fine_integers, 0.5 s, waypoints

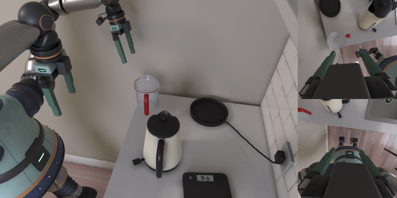R 282 35 412, 0 0 -100, 0 -100 0, 80. L 360 419 320, 26 -13 -96, -14 -98 9, 80. Camera 598 -391 849, -14 72 -68, 98 18 -2
28233,3474,41172,-31405,9,-2,8000,35954,41857,32023,29938,-1992,4057,8000

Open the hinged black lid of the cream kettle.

28243,3488,41197,-31408,1,-10,8000,42559,35408,26112,25961,-6742,10537,8000
